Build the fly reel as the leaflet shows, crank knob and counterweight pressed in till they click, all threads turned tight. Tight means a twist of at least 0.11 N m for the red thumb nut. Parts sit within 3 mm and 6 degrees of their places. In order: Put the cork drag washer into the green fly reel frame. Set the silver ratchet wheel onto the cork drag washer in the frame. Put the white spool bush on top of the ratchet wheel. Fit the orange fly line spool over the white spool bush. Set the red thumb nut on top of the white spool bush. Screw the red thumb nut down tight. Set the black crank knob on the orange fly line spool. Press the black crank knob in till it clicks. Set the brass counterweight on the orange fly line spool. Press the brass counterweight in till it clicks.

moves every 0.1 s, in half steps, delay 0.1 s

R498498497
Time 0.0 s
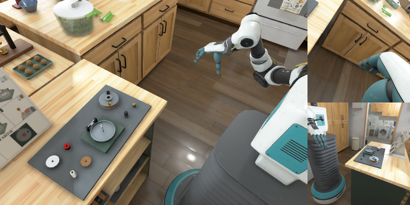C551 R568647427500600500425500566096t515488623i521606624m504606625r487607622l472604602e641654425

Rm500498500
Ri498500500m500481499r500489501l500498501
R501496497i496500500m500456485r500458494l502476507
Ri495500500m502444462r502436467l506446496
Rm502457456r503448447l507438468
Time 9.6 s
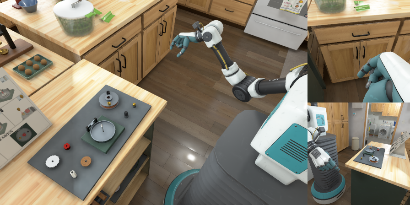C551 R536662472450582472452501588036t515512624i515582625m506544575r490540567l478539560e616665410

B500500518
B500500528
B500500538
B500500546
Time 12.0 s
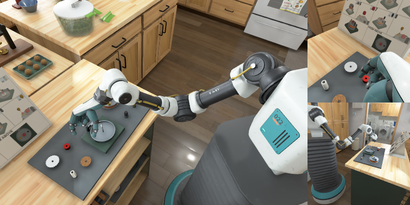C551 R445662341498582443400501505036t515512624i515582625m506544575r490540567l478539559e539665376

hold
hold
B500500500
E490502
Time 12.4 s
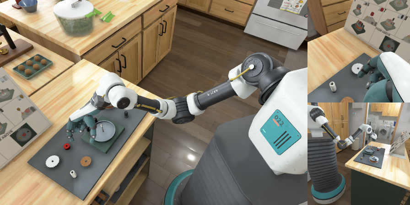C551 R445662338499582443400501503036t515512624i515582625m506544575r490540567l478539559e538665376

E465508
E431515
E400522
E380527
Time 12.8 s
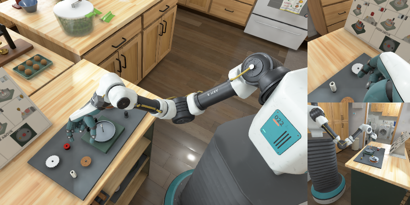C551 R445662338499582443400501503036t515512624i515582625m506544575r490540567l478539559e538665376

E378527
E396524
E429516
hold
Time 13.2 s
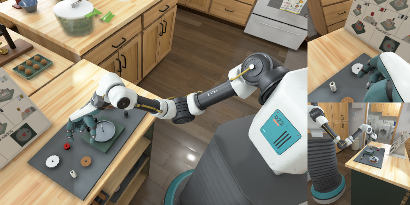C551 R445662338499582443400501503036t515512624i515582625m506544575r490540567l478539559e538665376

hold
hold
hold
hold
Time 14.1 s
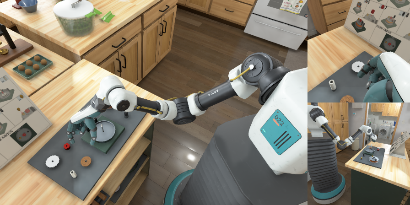C551 R444668338499582443400501503036t515512624i515582625m506544575r490540567l478539559e541667375

R499560498501500502500
R501550498
R501538498
R501528498
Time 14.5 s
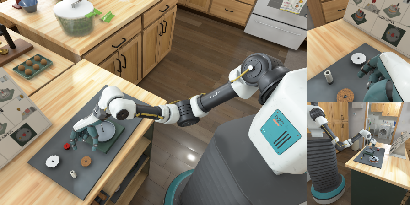C551 R444680337498582443400500503036t515512624i515582625m506544575r490540567l478539559e545670375

R502516499
R502504499
hold
hold
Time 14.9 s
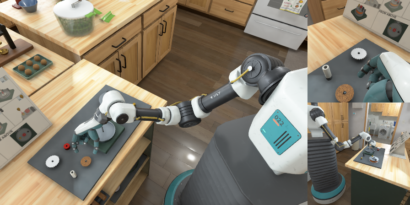C551 R444683337498582443400500503036t515512624i515582625m506544575r490540567l478539559e545670375

hold
R502506491t500501500i500499500
R502518483t500506500i500495500m500500499r500500499
R500524477t500501500i500499500
R500524477t500506500i500494500
R501520481t500499500i500501500
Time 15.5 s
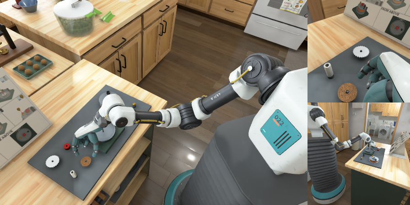C551 R443687334498582443400500503032t515514624i515579625m506544574r490540566l478539559e546671371

R502516485
R503512489
R502508491
R502504493
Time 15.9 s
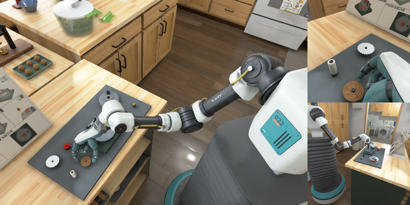C551 R443691332498582443400500503033t515514624i515579625m506544574r490540566l478539559e547671369

hold
hold
Rt500505500i500495500
hold
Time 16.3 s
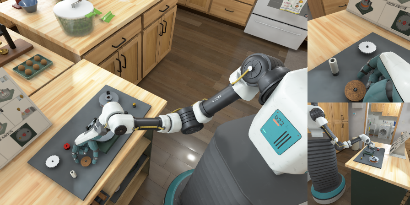C551 R443692331498582443400500503032t515515624i515579625m506544574r490540566l478539559e547672368

Rt500505500i500495500
Rt500504500i500495500
Rt500504500i500495500
Rt500499500i500495500
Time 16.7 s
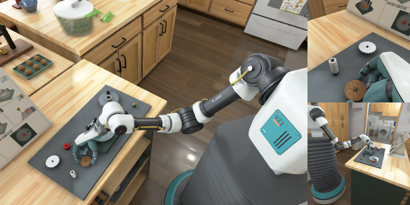C551 R443692331498582443400500503024t515519625i515573625m506544574r490540566l478539559e547672368

R502496499i500495500
Rt500505499i500495499
Rt501513498i501492498m500500497r500501498l501500498
Rt501518497i501488497r500500497
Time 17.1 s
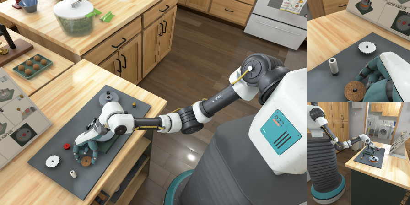C551 R443692331498582443400500503022t515519624i515570625m506544573r490540565l478539559e547672368

Rt501516497m500500497l501501497
Rt501515497i502486497m500500497r500500497
Rm500500497r500500497l500500498
Rm500500497l500500498
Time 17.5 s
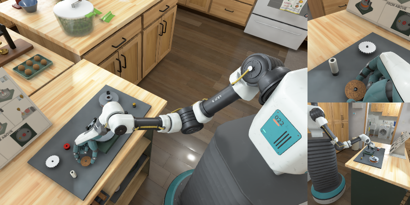C551 R443692331498582443400500503021t515521624i515570625m506544569r490540562l479540556e547672368

Rm500500497r500500497l500500498
hold
R502492499m500500497r500501497l500501498
R502484499
R502468499
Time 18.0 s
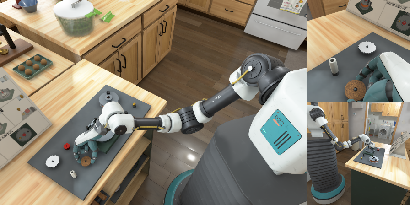C551 R443691331498582443400500503021t515521624i516570625m506544565r490541558l478541553e546671368

R502452501m500501498r500501498l500501498
R509442512500508500500
R518440530500520500500
R525446547500530500500r499502499
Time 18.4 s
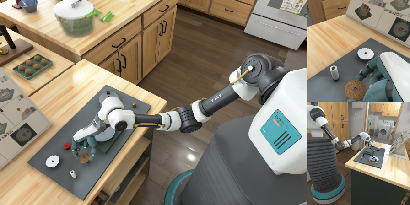C551 R444682333496582443400500507021t515521624i516570625m506545563r490542556l478542551e546671370

R528452559500536500500
R531460560500538500500
R531468560500538500500
R530476556500536500500
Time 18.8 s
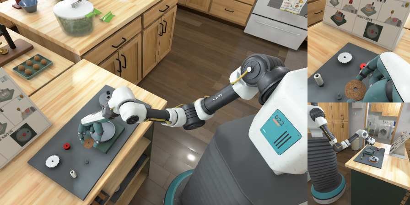C551 R449673345481582446405500532021t515521624i516570625m506545563r490543556l478542551e552674376

R526484551500534500500
R523490546502530499500
R521492540502526499500
R519494534500524500500
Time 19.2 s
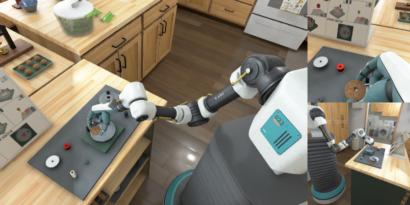C551 R453671356469582452415500553021t515521624i516570625m506545563r490543556l478542551e557675380

R516494529500520500500
R513494524500516500500
R509494518500512500500
R507496512502510499500
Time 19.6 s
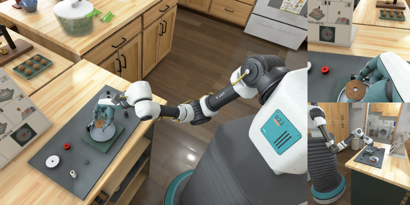C551 R456670362463582456423500564021t515521624i516570625m506545563r490543556l478542551e559676383

R505496505
hold
hold
hold
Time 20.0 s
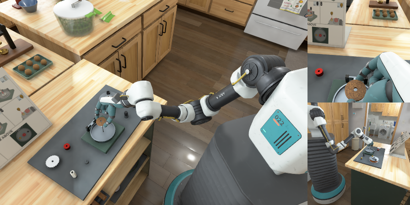C551 R456670364462582458425500567021t515521624i516570625m506545563r490543556l478542551e559676382

hold
Rt502515497
R501500498
R501504498
R501506496
R501506496
R501506496
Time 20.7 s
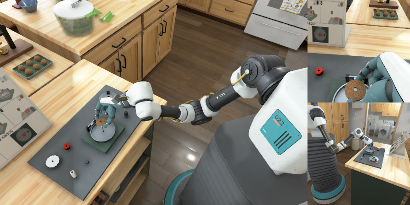C551 R456671363462582458425500567021t515521624i516570625m506545563r490543556l478542551e560676382

R503506497
R503506497
R501508498
R501508498
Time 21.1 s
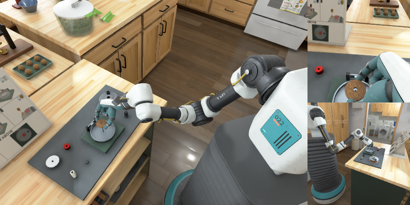C551 R456673363462582458425500566021t515521624i516570625m506545563r490543556l478542551e561677381

R501508498
R501508498
R502508499
R502508499
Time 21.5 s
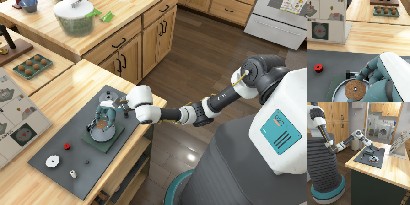C551 R456676363462582458425500566021t515521624i516570625m506545563r490543556l478542551e562677381

R502508499
R501508498
R501508498
R501508498
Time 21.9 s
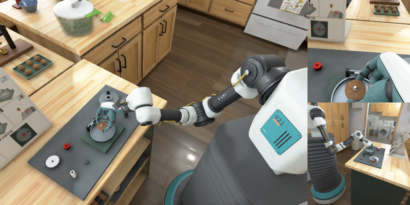C551 R456678363462582458425500566021t515521624i516570625m506545563r490543556l478542551e563678381

R502508499
R502508499
R502506499
R501506498
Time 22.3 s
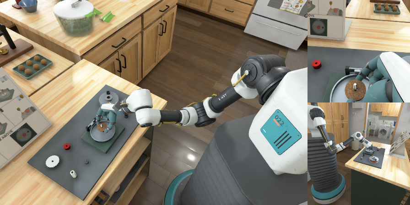C551 R456680363462582458425500566021t515521624i516570625m506545563r490543556l478542551e564678381

R501508498
R501508498
R501508498
R502508499
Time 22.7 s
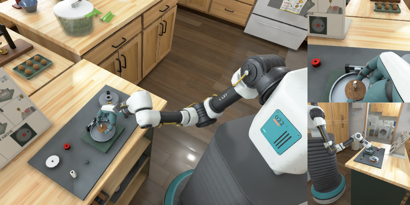C551 R456682363462582458425500566021t515521624i516570625m506545563r490543556l478542551e565678381

R504508499
R502508499
R501508498
R501508498
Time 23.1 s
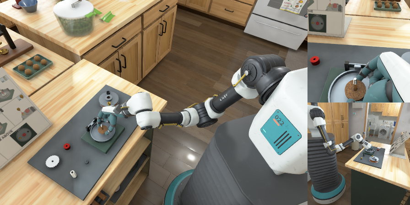C551 R456685363462582458425500567021t516521624i516570625m506545563r490543556l478542551e566679381

R501508498
hold
hold
R501496498
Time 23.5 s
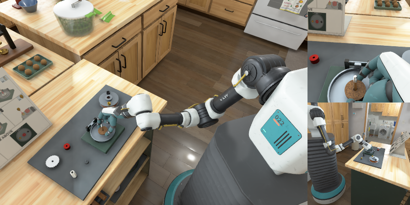C551 R456686363462582458425500567021t516521624i516570625m506545563r490543556l478542551e567679381

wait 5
Rt501509499i501491498
Rt500501500i500498500
Rt500498500i500502500
R502498499t500496500i500504500
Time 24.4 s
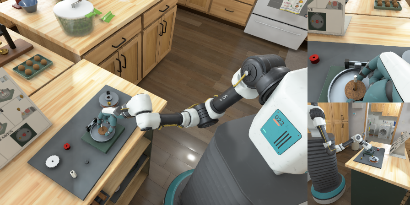C551 R456686363462582458425500567023t516520625i515571626m506545563r490543556l478542551e567679381

Rt500493500i500508500m500500502r500499501l500499501
Rt499492500i500508500m500499506r500499502
Rt499493500i500505500r500498506l501498505
Rt499495500m500500506r500499504l501499503
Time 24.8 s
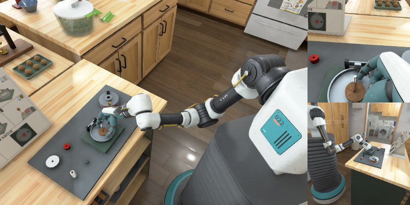C551 R456686363462582458425500567033t516514625i515579626m506544567r490542557l478541552e567679381

R501490498t499496500m500500506r500497504l501499506
R501472498t498498500r500499505
R499448498t499501500l500499504
R497428497500498500500t500503500m500500501l500500502
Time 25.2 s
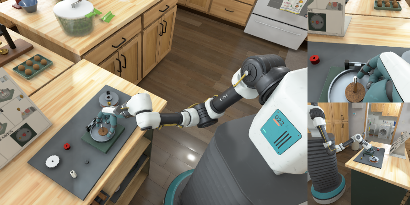C551 R456683363462582458425500567037t515510625i515580626m506544573r490540563l479539558e565678381

R484432488500496500500t500498500i499506500m500500501r500500502
R457458470500490500500r500500501
R432490454500484500500t500497500
R418510447498480501500i500501500
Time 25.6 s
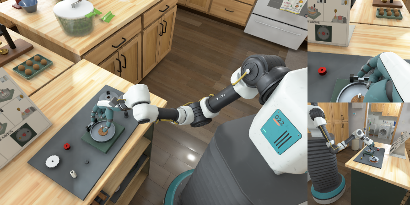C551 R450673359464582456422500563040t515509625i515585626m506544574r490540566l478539559e554675376

R417520446498480501500
R424522450500480500500
R429520453501482502500
R435518457501484502500
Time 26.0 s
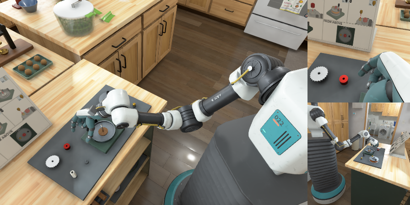C551 R434677349472582451414501551041t515508625i515585626m506544574r490540566l478539559e542669367

R442516460499486502500
R448514466501488502500
R455512471500490500500
R462510473500490500500
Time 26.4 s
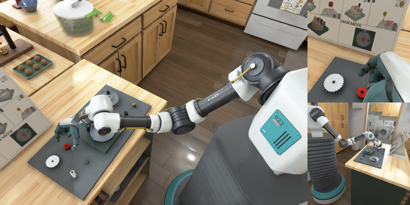C551 R422681341476582448409500542041t515508625i515585626m506544574r490540566l478539559e533661361

R467508476501492502500
R474506482501494502500
R482502486
R492498494500498500500
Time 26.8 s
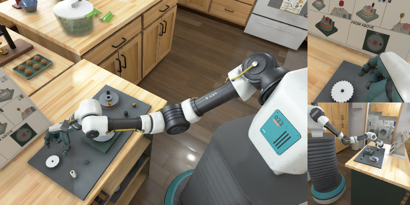C551 R415683337479582447407500537041t515508625i515585626m506544574r490540566l478539559e528656358

R501498498
hold
hold
R499506490t500502500i500498500
